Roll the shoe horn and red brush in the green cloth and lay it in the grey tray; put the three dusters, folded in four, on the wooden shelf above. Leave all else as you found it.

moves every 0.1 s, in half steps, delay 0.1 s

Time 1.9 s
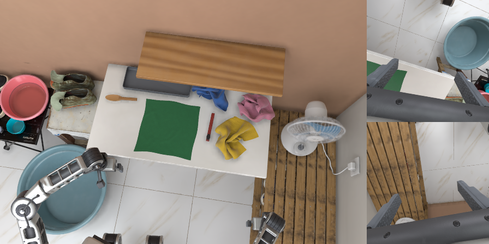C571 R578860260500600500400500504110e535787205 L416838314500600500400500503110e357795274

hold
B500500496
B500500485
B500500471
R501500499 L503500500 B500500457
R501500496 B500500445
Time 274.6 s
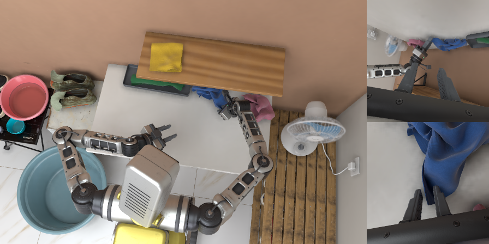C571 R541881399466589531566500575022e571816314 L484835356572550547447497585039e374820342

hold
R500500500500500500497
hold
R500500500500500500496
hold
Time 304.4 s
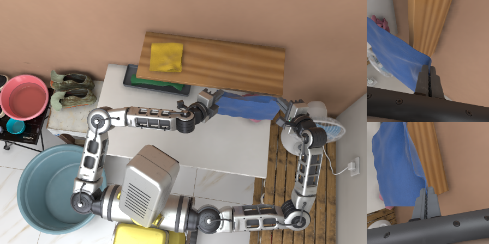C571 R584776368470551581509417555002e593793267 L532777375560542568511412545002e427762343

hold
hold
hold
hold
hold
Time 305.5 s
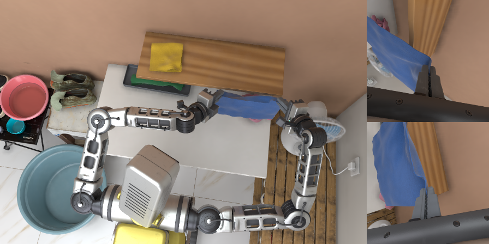C571 R584776368470551581509417555002e593793267 L532777375560542568511412545002e427762343

R514498505503500500500 L513498506
R520496508506500500500 L517496508506500500500
R529496513507500498500 L525496512508500497500
R533494517508500500500 L528494517511500497500
R534490522508500500500 L527492524511500497500
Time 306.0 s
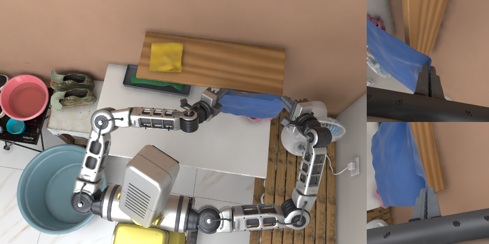C571 R588776369470548582507415552002e593793268 L536776377561539570510410542002e431763342

R528488526510502498500 L522490526513500495500
R518490530510502498500 L516492530514500497500
R511490532510500498500 L510490533513500498500
R506488538510500498500 L507488536511500497500
R506488541511500497500 L505488539511500497500
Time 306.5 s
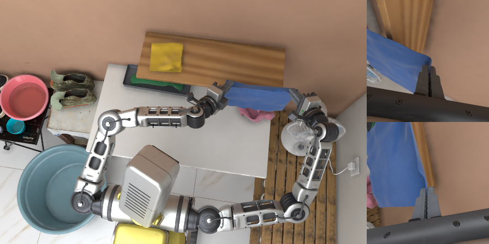C571 R595773378470540586506410544002e592792275 L541774386562528574507405530002e436766342

R506488541513500498500e496490526 L505488542513500498500
R508488542511500499500 L508486542513500498500
R508486542511502499500 L506486541511500497500
R505486542510502498500 L506486541511500497500
R506484541510500498500 L505486542511500497500
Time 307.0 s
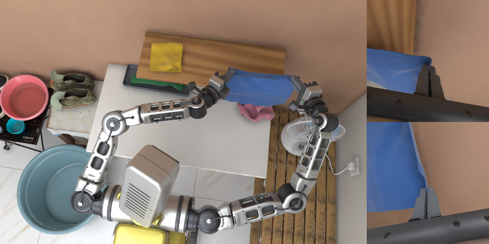C571 R597770389471532590505406535002e590790284 L543770397562519576505402520002e439769342

R508484539508500500500 L506484541510502498500
R505484539508500500500 L506484538508502497500
R505482539508500497500 L506484538508502497500e515504492
R506484535507500498500 L505484537508502497500
R506486532507502498500 L504482531508502497500
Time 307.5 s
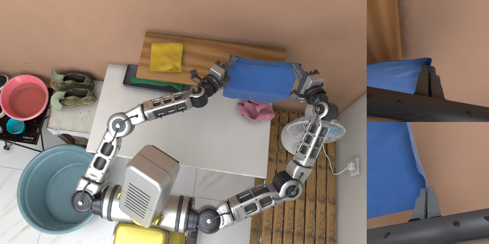C571 R598765399471526592504404528002e587788292 L545767407563511576503401513002e442771341

R506486527506502500500 L503486527507502498500
R502488521506500500500 L504490520506502500500
R502492513 L502494515
R503496508 L503496508
R502498504
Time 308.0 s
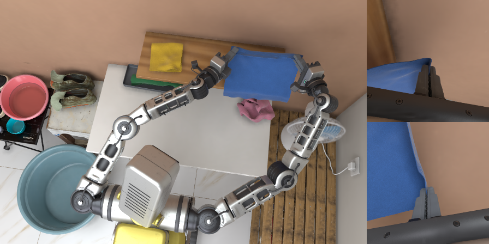C571 R599762405471522593503403524002e583786300 L545763413565507576502400507002e447773339

hold
hold
L499500501
hold
hold
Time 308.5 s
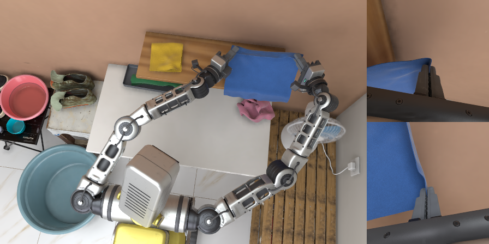C571 R599762406471522593504403524002e582785300 L546763414565507576502400507002e447773339

hold
hold
hold
hold
hold
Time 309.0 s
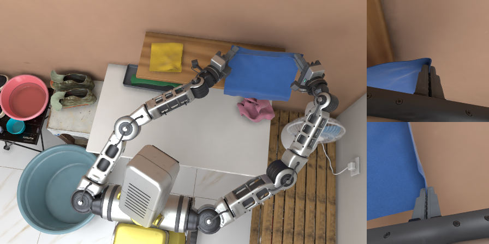C571 R599762406471522593504403524002e582785300 L546763414565507576502400507002e447773339

hold
hold
hold
hold
hold
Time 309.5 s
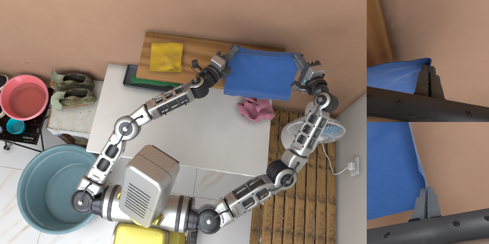C571 R599762406471522593504403524002e582785300 L546763414565507576502400507002e447773339

hold
hold
hold
hold
hold
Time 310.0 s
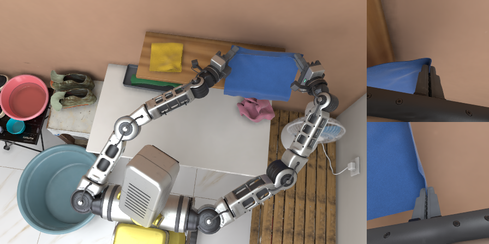C571 R599762406471522593504403524002e582785300 L546763414565507576502400507002e447773339

hold
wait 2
R500496500 L500496500
R500492497 L500492497503502500500
R500486497501500499500 L498484496
R498478496503500500500 L498480496503500500500
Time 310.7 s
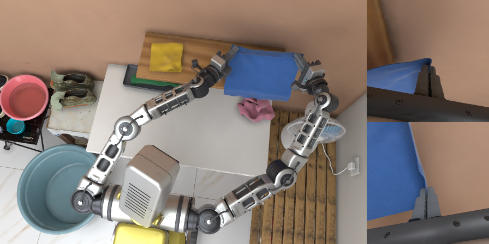C571 R599761405471522593503403524002e582784300 L546762413566506575502400506002e447772339

R498472496503500500500 L498474496
R500470494503500500500 L500470494501500499500
R500472494503500500500 L500470494504500498500
R498476496503500500500 L500476494
R500484497 L500484497
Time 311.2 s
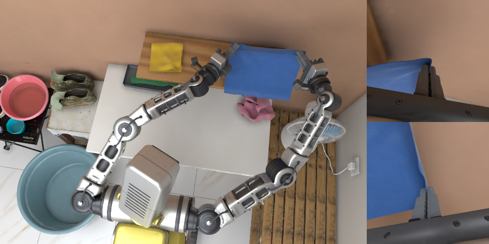C571 R599755404471520594503402521002e581781301 L545755412565504576501400504002e448770338

R500490497 L500490497
R501496499501500499500
R500498500
R500500500
hold
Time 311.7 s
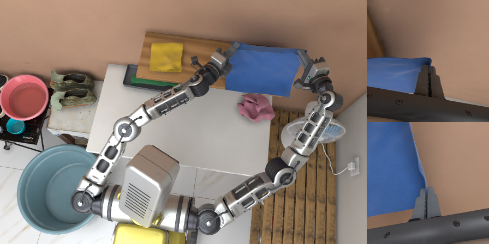C571 R599752404471519594503402520002e580780301 L545753412565503576501400504002e448769337

hold
hold
hold
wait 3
R501502501 L500502503
R502506504 L502504504
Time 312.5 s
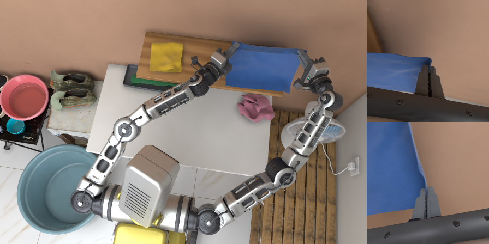C571 R599752404471519594503402520002e581780301 L545753412565503576501400504002e448769337

R502510507 L503510506
R502514510 L503514508501502499500
R503520514 L502520513
R505526515 L501526517500502500500
R505532515 L503530514500504500500
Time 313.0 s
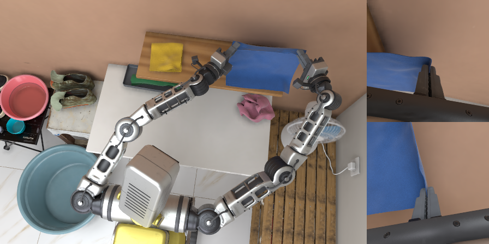C571 R600756406471519594503402520002e580781303 L546757414566503575500400503002e449772338

R505534515 L503534514
R504534517 L502534515500502500500
R504536517 L502534515499504501500
R503538514499500501500 L502536513499504501500
R503536514496500502500 L502536510500504500500
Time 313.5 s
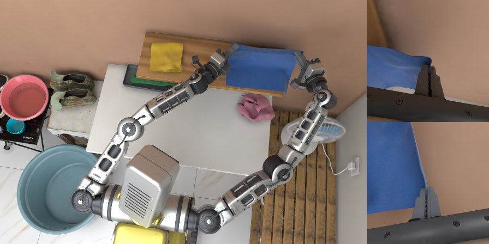C571 R601766410471519594503402521002e580785305 L547766418569503573501400504002e450777339

R502538513 L501536511497504500500
R500538508494502500500 L500538508
R503538500494502500500 L500538500496500502500
R500538494494500500500 L500538494492496503500
R499536489493500502500 L497534489489492503500
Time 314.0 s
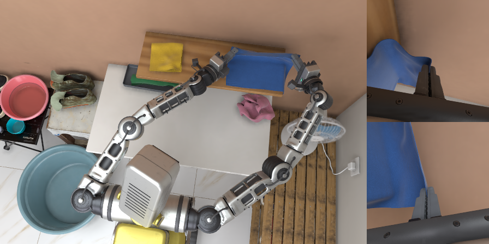C571 R601777412471523593504403525002e581790304 L547777419569507572502400508002e448782342

R499534486493500502500 L498534485486492503500e492494503
R498532479493500502500 L496532480485492505500
R496530475493500502500 L496528475485492505500
R497526470494500500500 L497526470485492505500
R497524468494500500500 L496524469485492505500
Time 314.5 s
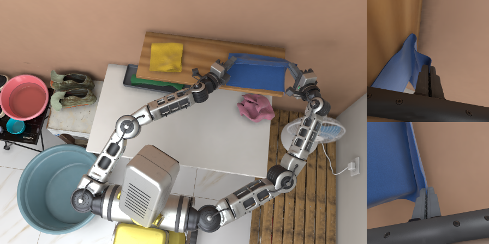C571 R600784407471528591505405531002e585795298 L546785414564518575505402520002e446781342

R497524468494500500500 L496524469486492503500
R497524468494498500500 L496524469487492502500
R496524469494498500500 L496524469489492501500
R496520469496500502500 L496522469490492502500
R497520470496500502500 L496520469492494503500
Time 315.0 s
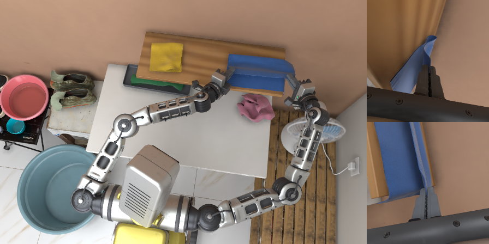C571 R599791398471533590505407536002e590799286 L545792405557529577505406532002e444780343

R497518473494500500500 L496516472493498502500
R496514478494500500500 L496514478494500500500
R498510482 L496510483
R499506486497500500500 L499508489497500500500
R500504492 L500504494
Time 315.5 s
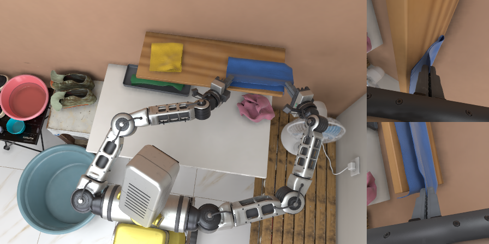C571 R599795392471536589506408539002e592799280 L544795400556533576505407536002e443780344

L500502497499500501500
hold
hold
hold
R500500500499500501500
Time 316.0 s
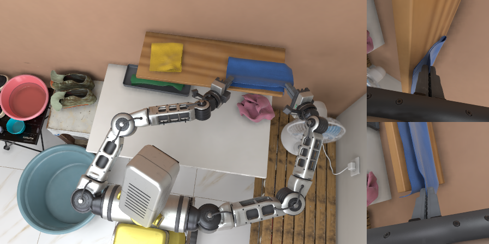C571 R598795392471536588506408540002e592799279 L544795399556534576506407537002e443780344

hold
R500498500500500500506 L500500500500500500506
R501496501 L500496500
R500494503500500500506 L499494501500500500506
R500494503 L500494503
